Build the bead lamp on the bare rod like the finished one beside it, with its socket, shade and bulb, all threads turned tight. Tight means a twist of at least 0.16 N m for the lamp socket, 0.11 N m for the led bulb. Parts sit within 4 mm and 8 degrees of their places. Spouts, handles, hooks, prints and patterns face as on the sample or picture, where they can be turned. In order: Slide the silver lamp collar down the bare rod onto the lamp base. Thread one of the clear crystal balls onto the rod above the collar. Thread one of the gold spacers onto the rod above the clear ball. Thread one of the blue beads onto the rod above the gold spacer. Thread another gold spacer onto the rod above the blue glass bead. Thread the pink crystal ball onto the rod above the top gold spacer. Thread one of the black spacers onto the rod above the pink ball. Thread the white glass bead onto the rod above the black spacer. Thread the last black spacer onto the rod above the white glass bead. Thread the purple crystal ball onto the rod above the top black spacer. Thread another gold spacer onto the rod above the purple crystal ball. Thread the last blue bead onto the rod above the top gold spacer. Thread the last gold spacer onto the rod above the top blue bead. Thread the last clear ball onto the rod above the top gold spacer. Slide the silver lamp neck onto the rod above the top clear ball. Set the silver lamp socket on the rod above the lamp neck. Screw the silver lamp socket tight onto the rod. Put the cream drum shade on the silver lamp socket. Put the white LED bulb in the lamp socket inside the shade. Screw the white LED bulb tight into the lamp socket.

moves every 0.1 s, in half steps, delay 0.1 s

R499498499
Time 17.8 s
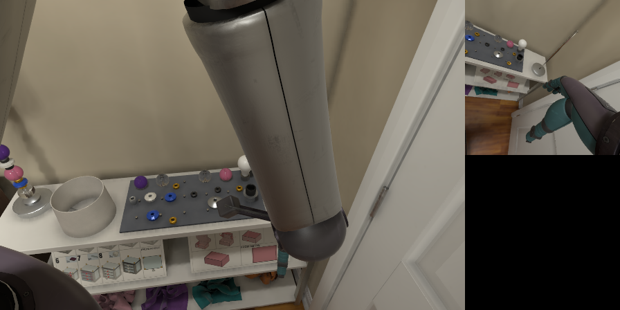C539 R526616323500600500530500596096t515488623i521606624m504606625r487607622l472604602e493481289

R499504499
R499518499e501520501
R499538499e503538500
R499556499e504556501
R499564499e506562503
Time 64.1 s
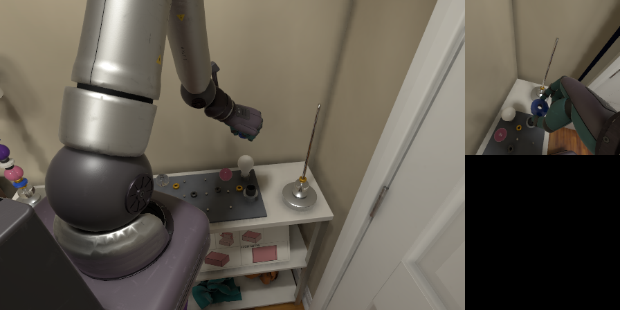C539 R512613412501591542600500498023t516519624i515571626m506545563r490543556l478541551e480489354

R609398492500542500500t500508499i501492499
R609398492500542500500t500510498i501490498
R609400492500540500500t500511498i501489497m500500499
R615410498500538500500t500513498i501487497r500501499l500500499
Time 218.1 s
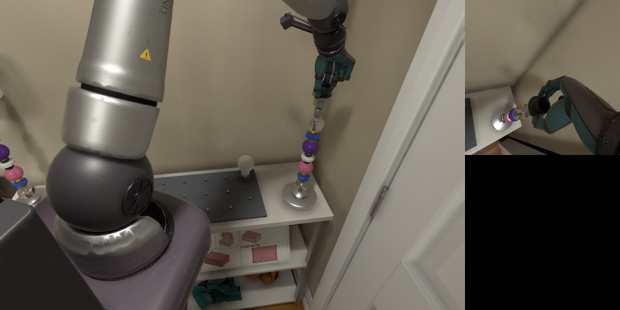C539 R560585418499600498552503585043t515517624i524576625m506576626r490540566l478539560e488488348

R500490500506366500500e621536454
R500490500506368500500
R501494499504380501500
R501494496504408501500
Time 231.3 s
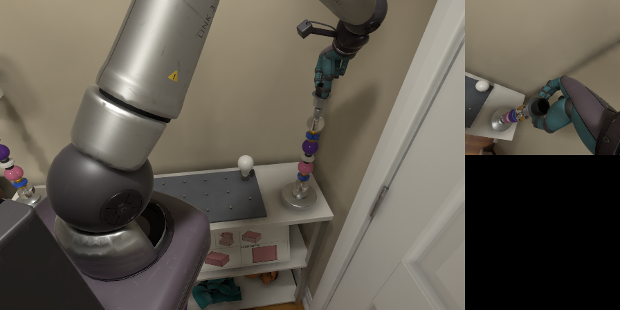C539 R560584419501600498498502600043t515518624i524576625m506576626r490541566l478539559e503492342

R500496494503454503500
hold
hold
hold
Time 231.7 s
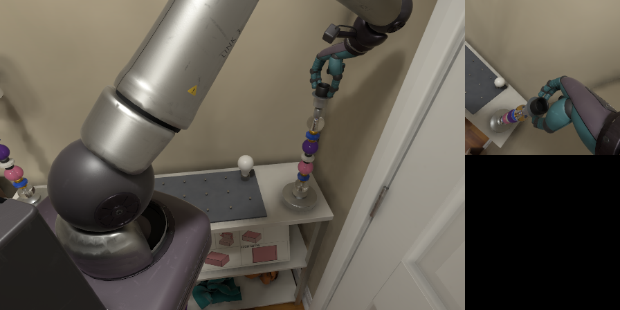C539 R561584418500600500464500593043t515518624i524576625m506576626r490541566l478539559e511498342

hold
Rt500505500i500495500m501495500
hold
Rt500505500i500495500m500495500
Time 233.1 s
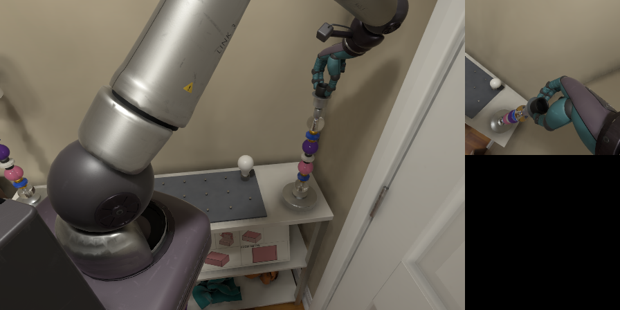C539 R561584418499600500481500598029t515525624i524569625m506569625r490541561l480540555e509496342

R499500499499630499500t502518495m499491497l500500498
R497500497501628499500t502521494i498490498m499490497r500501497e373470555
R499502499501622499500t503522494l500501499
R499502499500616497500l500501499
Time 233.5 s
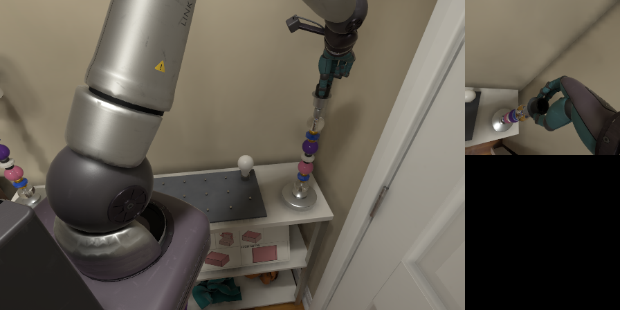C539 R560584418499600499548501588029t514525624i524569625m506568625r490541558l479540552e493488345

R499502499499614499500r499501499
R501502499499618499500
R500500500499626499500r499501499l500501499
R500498500497636497500
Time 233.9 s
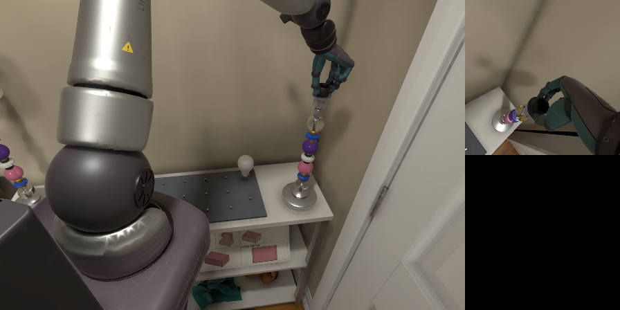C539 R561584418498600501594502534029t515524624i524569625m506568625r490542557l479541551e465497367

R500498500497642497500
R500498500496646496500
R500500500497648497500
R501500499496648499500e585628561
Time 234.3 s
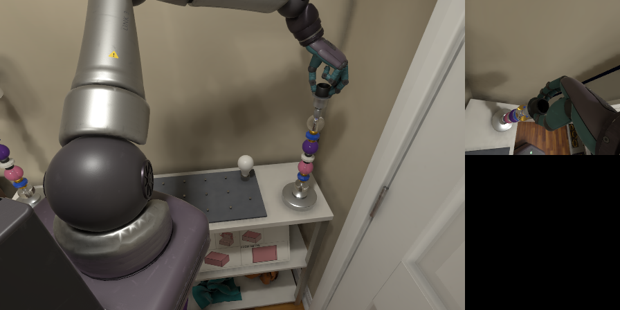C539 R561584419499600501594501467029t514524624i523568625m506568625r490542556l478542551e456516382

R501500499497646500500
R500502497497632500500
R499500496497610500500
R499500493497574503500
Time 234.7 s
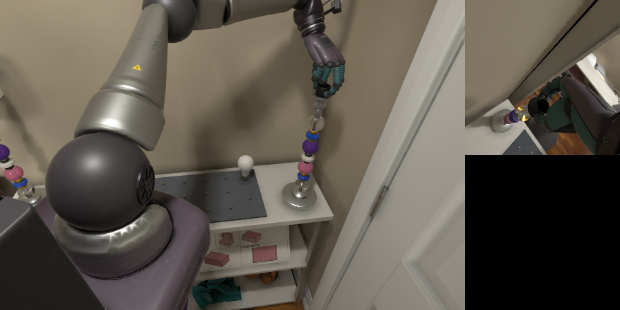C539 R561584419501600501545500411029t513525624i523569626m505569626r490542556l478542551e471533390

Rt506522494i499489497
hold
hold
hold
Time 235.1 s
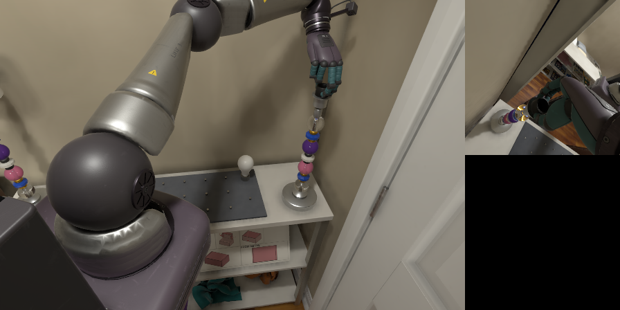C539 R560584419500600500522500402029t514525624i524569626m505568626r490542556l478542551e483537389

hold
Rt502512497i499494498m500494498
R501500499500498500500t500501500i500499500m500499500
Rt500498500i500502500m500502500
R501500499500492500500t500497500i500504500m500504500
R500500497500472500500t501494500i500507500m500507500r500499502l500499501
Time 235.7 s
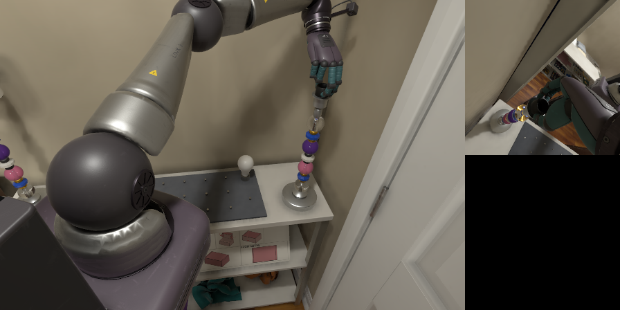C539 R561584419500600500523500403032t514523625i524570626m505569626r490542556l478542551e483537389

R500500497500444500500m501507499l500499503
R497498497501410499500t501497500i500503500m501504500r500498506l500499503e383464508
R497496497501384499500m501500500r500499504l501499505
R497496497501366499500m500499500
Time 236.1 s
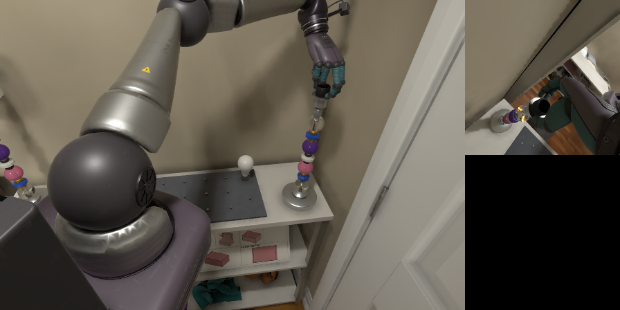C539 R561585419499600500545501411044t515518625i524576626m506577625r490541559l478540553e474534390

R499496496499358499500r500500502l500500503
R497500494499354499500l500500502
R497500494500354497500r500500502
R499502496500358497500r500500502l501500501
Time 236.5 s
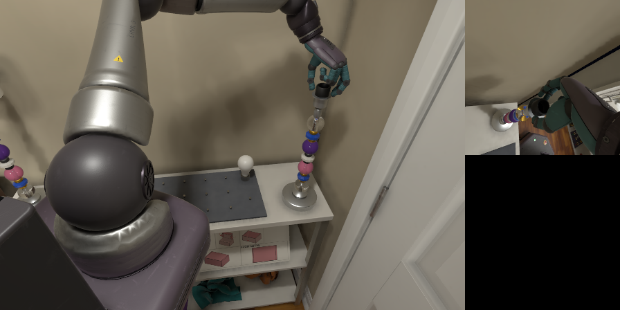C539 R561584419498600500597502475044t515518624i524576625m506576625r490540563l478540558e456514381

R499502496503362497500i500499500r500500502l501500501
R500500497503372497500r500500502e623372363
R499494499503380497500
R499490501503386497500
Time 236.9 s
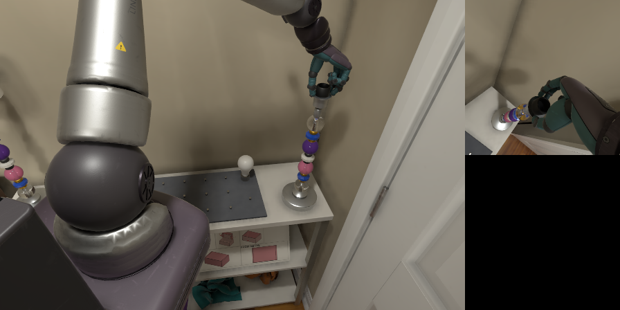C539 R561586418498600499592502539043t515518624i524576625m506576625r490540565l479540559e467496366

R499488501503386497500
R500488500504386499500
R500488500506378500500e627512425
R500490500506368500500
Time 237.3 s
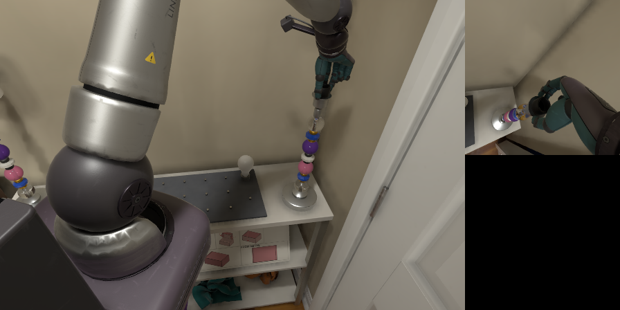C539 R560586418499600498552502586043t515518624i524576626m506576625r490540566l479540559e489488348

R501492499506372500500
R500494497504386501500
R501494496504418501500
R499496496503452503500
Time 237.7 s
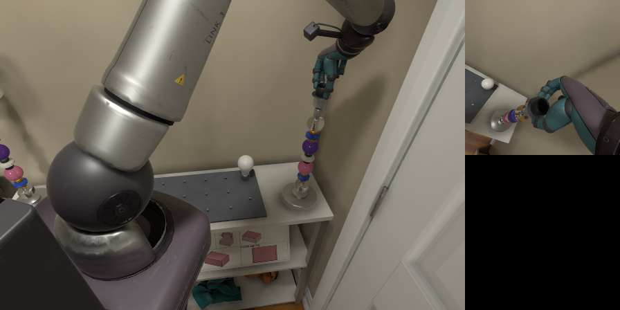C539 R561585419501600499486501599043t515518624i524575626m506576625r490540566l479540559e506494342

R499496496
hold
R497498497500498500500
hold
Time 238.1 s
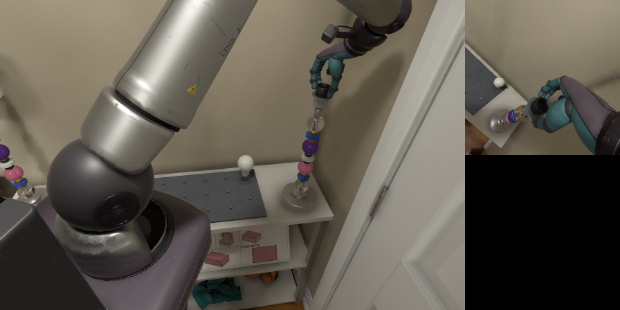C539 R561584418500600500466500594043t515518624i524575626m506576625r490540566l479540559e511497342

Rt500505500i500495500m500495500
R499498499
Rt500505500i500494500m500495500
Rt500504500i500494500m500495500
Rt500504500i500499500m500495500
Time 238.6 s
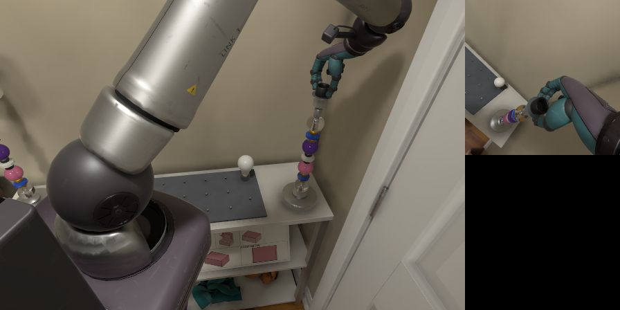C539 R561584418500600500466500594034t515522625i524571626m506571625r490540566l479540559e511498342

Rt500501499i499498499m500499499
Rt500510497i499494498m500496498r500500498l500500499
Rt501517496i499490498m500492497r500500497l500500497
R499498499500506500500t501515497i499491498m500493498
R499498499500528500500m500493498r500500497l501500498
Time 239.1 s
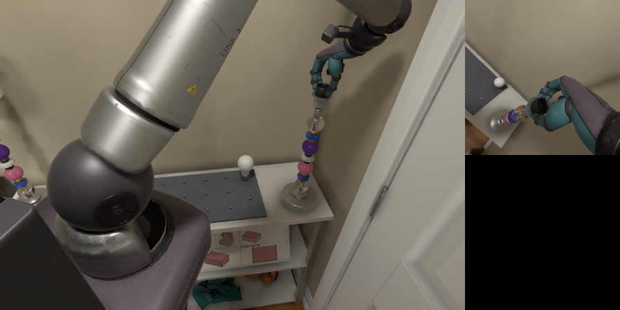C539 R561584418500600500466500594030t515525624i524569625m506569625r490540564l479540557e511497342

R499498499500556500500r500500497l501501498
R497498500500592500500t501515496l501501498
R499500499500616500500t502516496r500500497l500500498
R499500499500628500500i498491498m500493498l500500498
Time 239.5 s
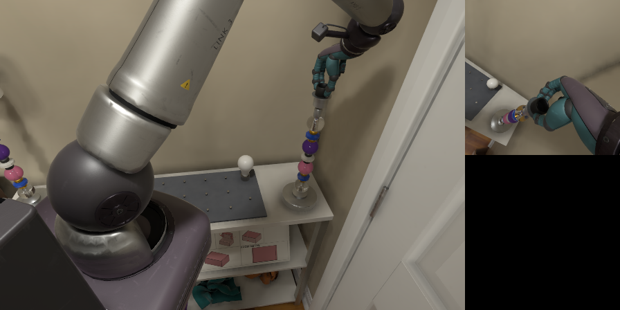C539 R561584418499600499489500599029t515524624i524568625m506569625r490540561l479540555e506494341

R499500499499626499500t503520495i498490498m500492497r500501497l500500498
R499500499500620497500t503521494m500491497l500501498e364492582
R499500499500614497500r500501498
R499502499500612497500i498490497r500501498l500501499
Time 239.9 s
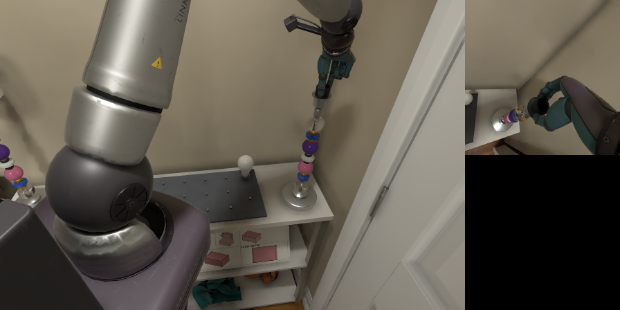C539 R561585418499600499561501579029t514524624i524568625m506568625r490541558l478541552e483488352

R500500497499616499500
R501500499499624499500
R500498500497632497500r500502499
R500498500497640497500
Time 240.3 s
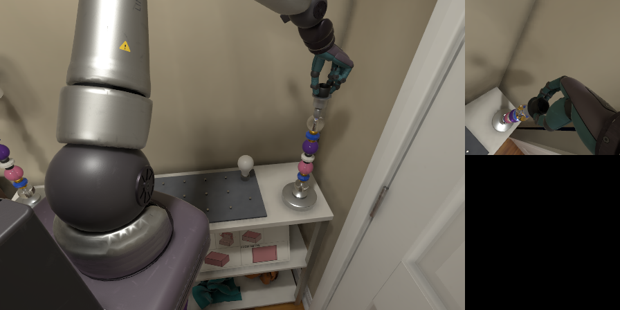C539 R561585418498600500594502535029t515524624i524568625m506568625r490542556l478542551e466497367

R500498500497644497500
R501498499497646497500
R501498499497646497500e576630563
R500500497496644499500
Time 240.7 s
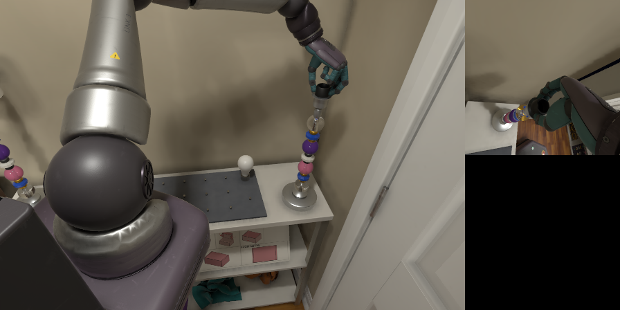C539 R561584419499600501587501451029t513524624i524568625m506569625r490543555l478542551e460525387

R500500497497630500500t506521495
R500500494496610501500
R500498494499576501500
hold
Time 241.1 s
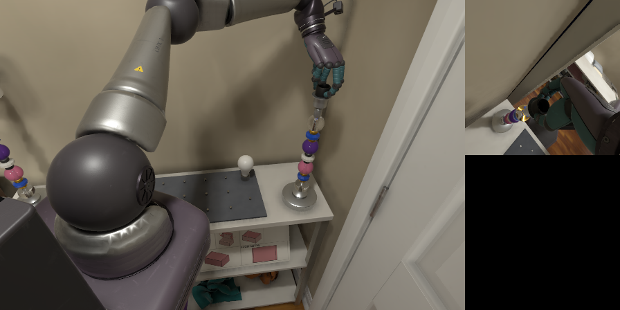C539 R561584419501600501536500407029t513525624i524568625m506569625r490543555l478542551e479536389

R499498496499518501500t507520494
hold
hold
hold
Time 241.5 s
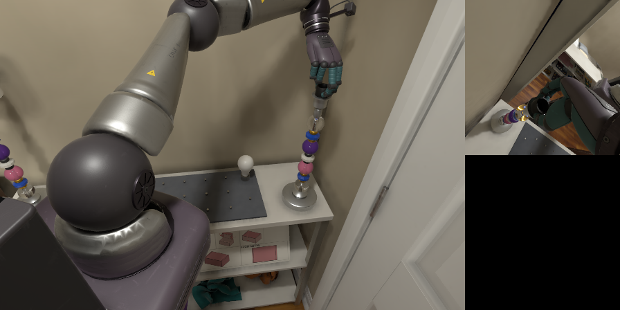C539 R560584419501600500525500403029t515525624i524569625m506569625r490543555l478542551e482537389

Rt503512497i499493498m500494498
R503500497500498500500t500502500i500499500m500499500
R503500497500496500500t500498500i500502500m500502500
R503500497499492501500t500497500i500504500m500504500
R500500497499472501500t501494500i500506500m500506500r500499501l500499501
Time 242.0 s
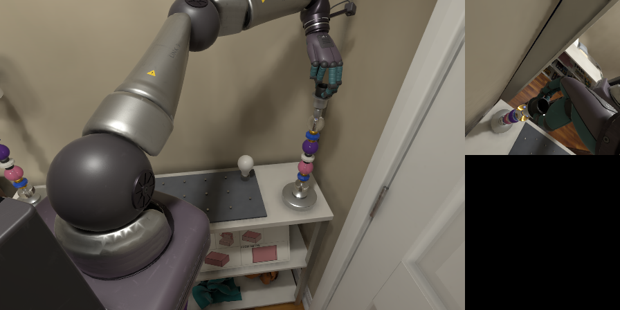C539 R561584419501600500525500403032t514523624i524570625m506571626r490543555l478542551e482537389

R500500497500446503500r500499502l500500503
R497498497501410501500m500502500r500498506l500499504e385462505
R496496496500382500500t500499500r500499504l501497504
R496496496500364497500r500499506l501498504
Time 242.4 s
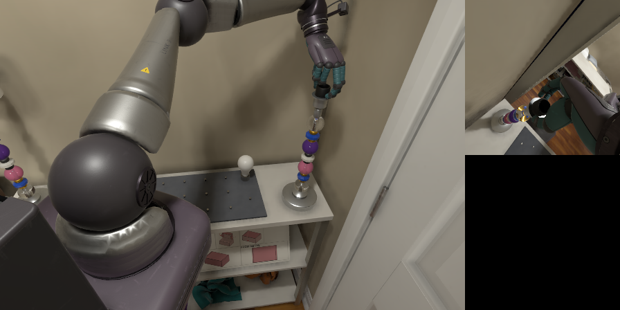C539 R561585419499600501554501416043t515518624i524576625m506576625r490541560l478541555e468531390

R497498494500358497500r500499505l501499504
R499500496500356497500
R500502494500356497500
R499502496500358497500r500500501
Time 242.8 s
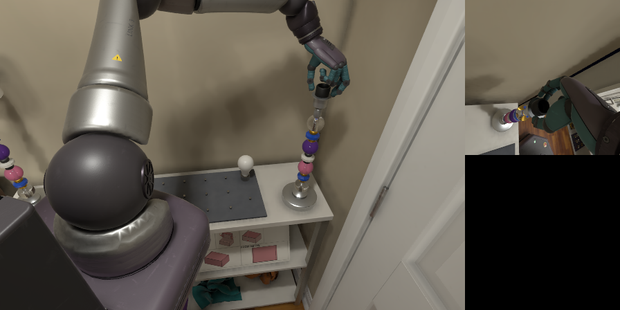C539 R561584419499600501595502468043t515518624i524576625m506576625r490540565l479539559e456519384

R499502496500362497500
R500498497500370497500
R499494499503380497500e644406359
R500490500503386497500
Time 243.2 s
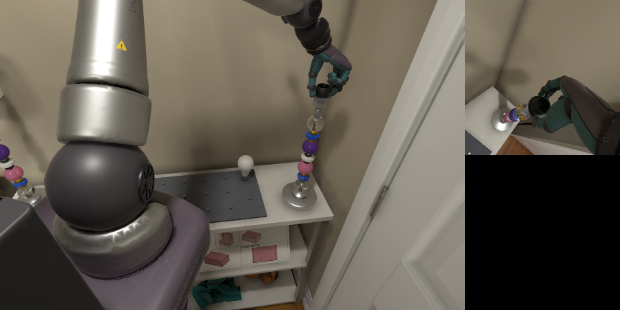C539 R561586418498600499591502542043t515518624i524576625m506576625r490540566l479539559e468496366

R499488501504384499500
R500488500504382499500
R500488500506374500500
R501490499506366500500
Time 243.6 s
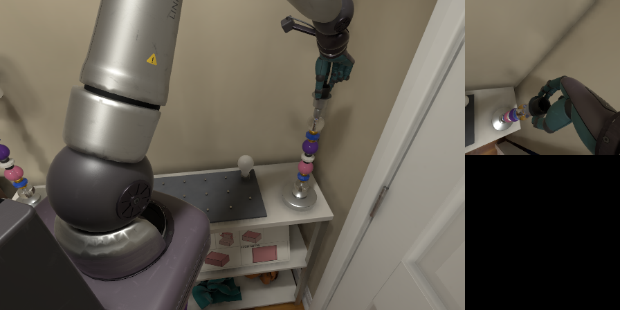C539 R560586418499600498549502587043t515517624i524576625m506576625r490540566l479539559e490488347

R501492499504372501500e609554481
R503494497504388501500e591558499
R501496496504420501500
hold
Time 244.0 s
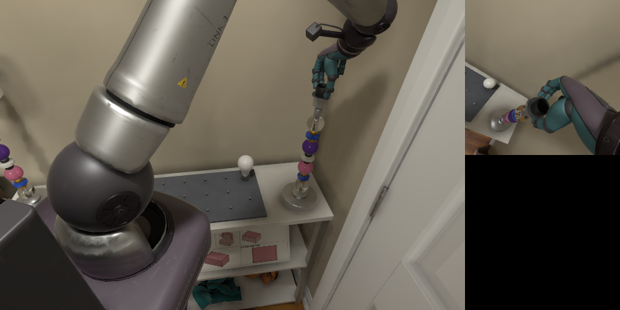C539 R560585419501600499482501598043t515517624i524576625m506576625r490540566l479539559e507495342

R500498494501480501500
hold
R497498497
hold
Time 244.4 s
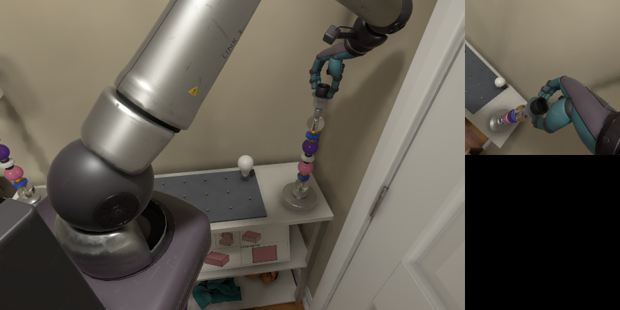C539 R561585418500600500463500593043t515518624i524576625m506576625r490540566l479539559e512498342

Rt500505500i500495500m500495500
hold
Rt500505500i500495500m500495500
Rt500504500i500495500m500495500
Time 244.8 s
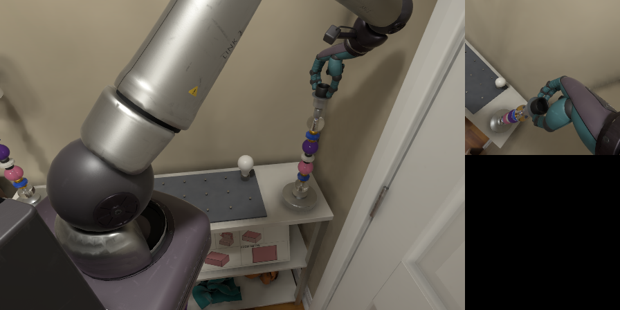C539 R561585418500600500463500593034t515522624i524571625m506571625r490540566l479539559e512498342

Rt500504500i500495500m500495500
Rt500502499i500499499m500499499
Rt501510498i499496499m500496498r500500498l500500499
Rt501519495i499492498m500492497r500500497l500500497
R499498499500508500500t501521494i498490497m500490496l501500497
R499498499500532500500t501521494i498489497m500489496r500500497l501501497
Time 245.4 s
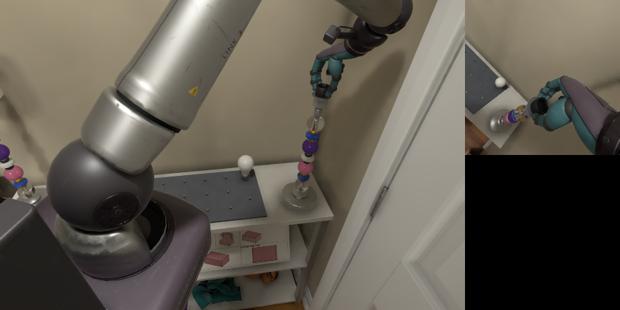C539 R561585418500600500463500593030t516525624i524569625m506570625r491540564l479539557e512498342

R499498499500562500500r500500497
R499498499500596500500l500500498
R499498499500620500500r499500497l500500498
R499498499500628500500
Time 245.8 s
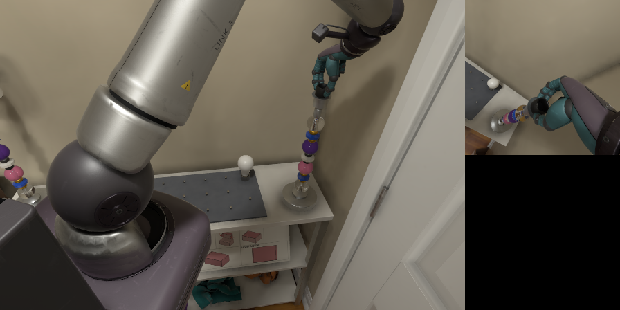C539 R561585418499600500489500599029t515525624i524569625m507569625r491540561l479540555e507494341

R499500499500626497500i499490498m499489497r500501497l500501498
R499500499500618497500e368492580
R500500497500614497500
R500502497500612500500t503521494r500501499l500501499
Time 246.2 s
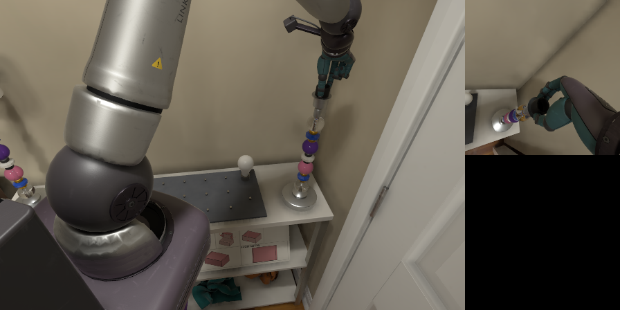C539 R560585418499600499555501584029t514525624i524568625m506569625r490541558l479540552e489488347

R500502497499618499500
R501500499499624499500
R500498500497634497500r499501499l500501499
R500498500497640497500
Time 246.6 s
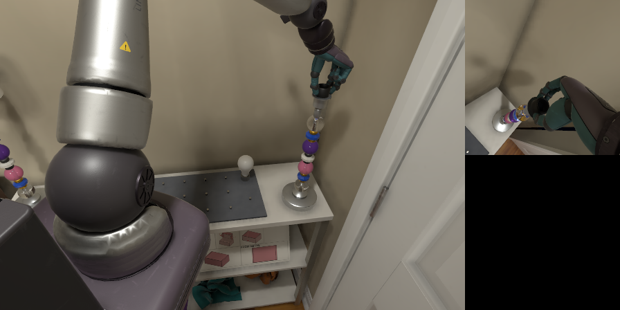C539 R561585418498600501594502535029t515524624i524568625m506569625r490542557l478541551e466497367

R500498500497646497500
R499498499496648499500e526654587
R500500497496648499500
R500500497497648500500
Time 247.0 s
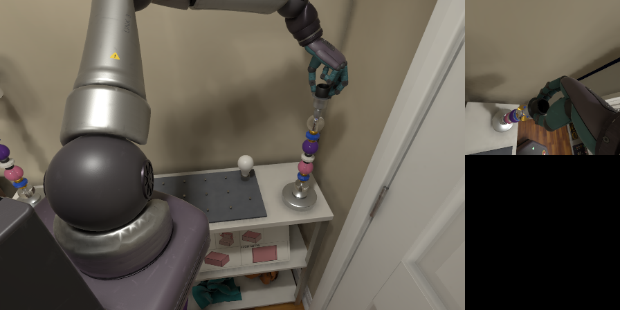C539 R561585419499600502591501459029t514524624i524568625m506569625r490542556l478542551e457521385

R500500497497632500500
R499500496497612503500
R499500496497576503500t506521494r500501500
hold
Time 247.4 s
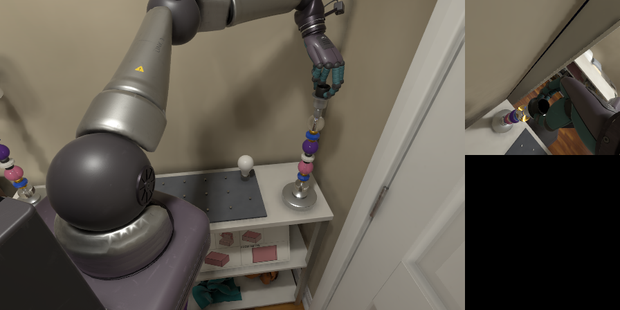C539 R561585419501600501534500406029t513525624i524568625m506569626r490542556l478542551e480536389

hold
R499500496
R499500496500502503500
hold
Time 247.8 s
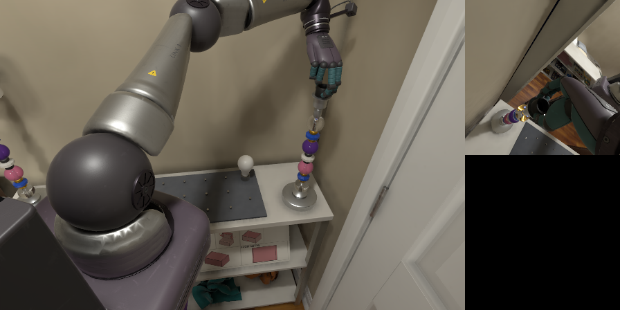C539 R561585419501600500522500403029t515525624i524568625m506569626r490543556l478542551e483537389

hold
Rt502513497i499494499m500493498
R500500497499498501500t500502500i500499500m500499500
R500500497500496500500t500498500i500502500m500502500
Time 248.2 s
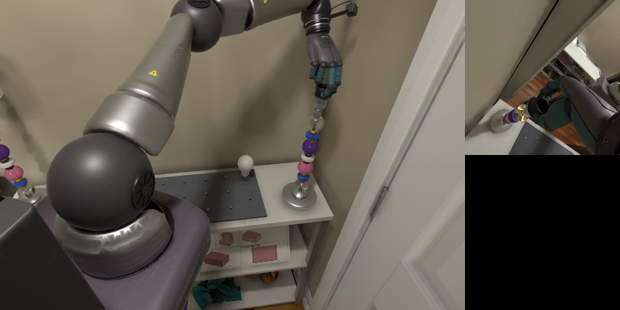C539 R560585419500600500522500402030t515524624i524568625m506569626r490543556l478542551e483537389

R500500497500492500500t500497500i500504500m500504500
R500500497500472500500t500495500i500507500m500506500r500499501l500499501
R500498497500446500500t500495500r500500503l501497503
R499498499500412500500t500497500i500503500r500499504l501498505e390466507
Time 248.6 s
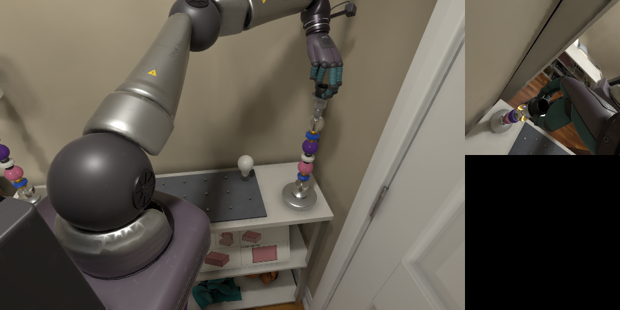C539 R561585419500600500526500404038t515520624i524573626m506573626r490543556l478542551e481537389

R497496497500386500500r500499503l500499503
R497498497500368500500r500497504l500501504
R499496496500360497500r500498504l500500503
R499498496500356497500r500498503
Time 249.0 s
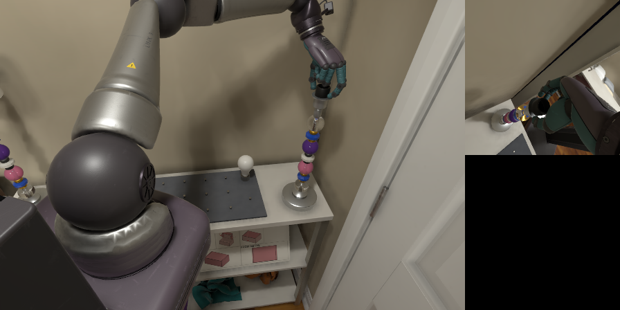C539 R561585419499600501572501431044t515517624i524576626m506576626r490541561l478540556e464529389

R499500496500356497500r500500502l500500502
R499502496500358497500r500500502l501500501
R499502496501362499500e587352375
R500500497503370497500r500501501l501499501
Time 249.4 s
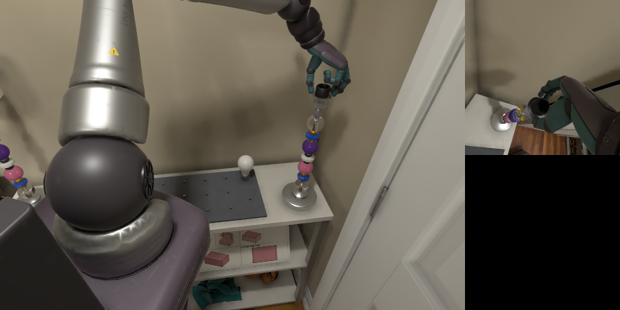C539 R560585419498600500600502502044t515517624i524576626m506576626r490540565l478540559e458508377

R500494497503380497500
R500490500503388497500
R499488501504388499500m500500499
R500490500504388499500
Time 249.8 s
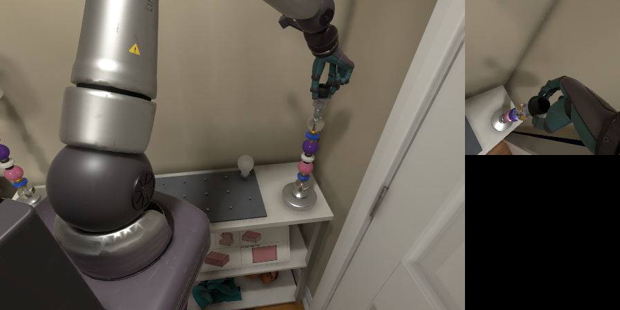C539 R561586418499600498576502565044t515517624i524576626m506576626r490540566l479539560e478490356

R500490500506380500500e628510421
R501490499506370500500
R501490499504374501500
R501492499504390501500
